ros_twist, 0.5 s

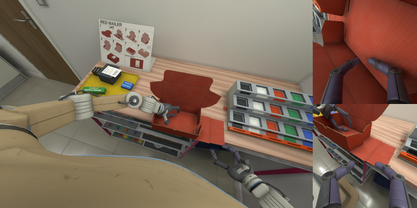R 282 -231 933, 69 51 -52, 60 -80 1, 50, tips 0 -33 146, 0 33 147. L 430 11 905, 39 -56 -73, -41 61 -68, 19, tips 0 16 144, 0 -19 146. Base. Head 17 57. Camera 76 19 1531, 52 16 -84, 29 -96 0

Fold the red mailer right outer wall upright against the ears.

right_twist: {linear: {x: 0.007, y: -0.029, z: -0.078}, angular: {x: 0.11, y: -0.23, z: -0.66}}
right_gripper: {position: 0.050}
right_thumb: {thumb_x: 0.000, thumb_y: 0.000, thumb_z: 0.000}
right_index: {index_x: 0.000, index_y: 0.000, index_z: 0.000}
left_twist: {linear: {x: 0.000, y: 0.000, z: 0.000}, angular: {x: 0.00, y: 0.00, z: 0.00}}
left_gripper: {position: 0.057}
left_thumb: {thumb_x: 0.000, thumb_y: 0.000, thumb_z: 0.000}
left_index: {index_x: 0.000, index_y: 0.000, index_z: 0.000}
cmd_vel: {linear: {x: 0.000, y: 0.000}, angular: {z: 0.000}}
head: {pan: 0.00, tilt: 0.00}
